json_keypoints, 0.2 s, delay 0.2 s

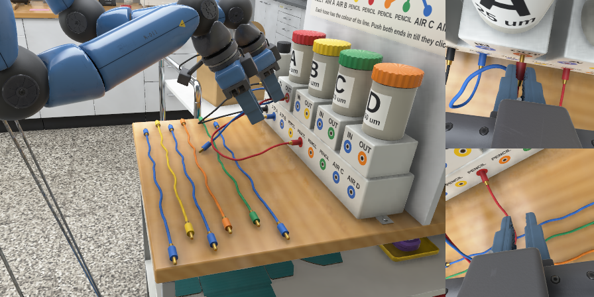R 549 -41 139, 54 -5 -84, -24 -97 -9, 17. L 655 101 126, 52 -1 -85, 0 -100 1, 11. Base. Camera 286 -693 415, 26 85 -46, 96 -27 5
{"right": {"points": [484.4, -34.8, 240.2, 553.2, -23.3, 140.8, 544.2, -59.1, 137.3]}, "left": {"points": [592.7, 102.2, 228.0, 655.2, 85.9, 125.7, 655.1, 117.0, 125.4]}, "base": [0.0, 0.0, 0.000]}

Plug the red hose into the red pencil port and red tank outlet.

{"right": {"points": [484.8, -35.1, 239.9, 553.5, -23.5, 140.5, 544.5, -59.3, 137.0]}, "left": {"points": [613.4, 102.2, 230.5, 676.2, 91.3, 128.3, 676.1, 111.3, 128.1]}, "base": [-0.7, 0.0, 0.000]}
